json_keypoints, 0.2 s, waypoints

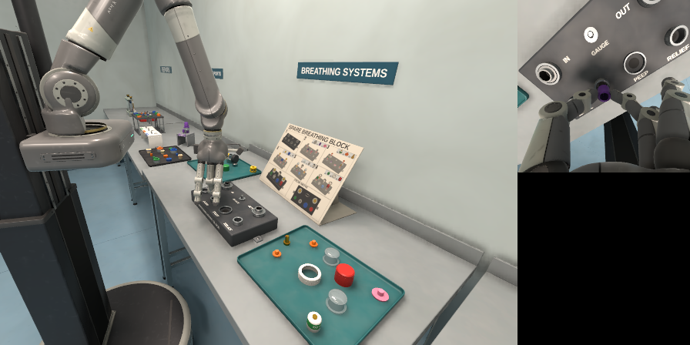R 425 -15 102, -1 -4 -100, -34 -94 4, 19, tips 0 -22 175, 30 105 172, 0 21 178, -30 99 175. Base. Camera 355 -786 487, 26 88 -39, 96 -27 4
{"arm": {"points": [426.2, -10.4, 222.0, 431.6, 3.5, 101.4, 418.5, -33.1, 102.8], "thumb": [0.0, -21.5, 175.3], "index": [30.3, 104.9, 172.2], "middle": [0.0, 20.7, 177.6], "ring": [-30.3, 99.4, 174.9]}, "base": [0.0, 0.0, 0.000]}

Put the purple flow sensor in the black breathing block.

{"arm": {"points": [426.4, -10.1, 219.9, 429.4, -2.6, 99.5, 421.2, -25.6, 100.4], "thumb": [0.0, -13.9, 172.8], "middle": [0.0, 9.5, 174.0], "ring": [-30.3, 99.2, 175.0]}}
